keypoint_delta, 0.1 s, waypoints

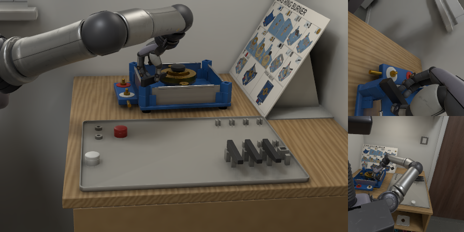R -51 456 1483, 9 98 16, -81 -2 59, 20, tips 12 23 104, 20 55 106, 5 55 105, -8 35 49. Base. Camera 549, 1 36 93, 100 -2 0

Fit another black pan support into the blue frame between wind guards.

R500494500504500497496500503t501498500i500503500m500503500r500499505 B500500500
